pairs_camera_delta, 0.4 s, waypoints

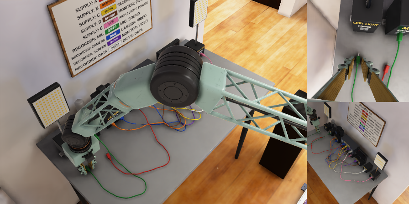R -297 293 1294, -7 58 81, 72 -53 44, 28. Base. Camera 1168, -4 -67 -74

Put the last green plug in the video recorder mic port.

position x=+1 y=+0 z=-1 rotation rx=+0.2 ry=+0.1 rz=-0.1 grip=-28 | base forward=+0 left=+0 turn_left=+0.1
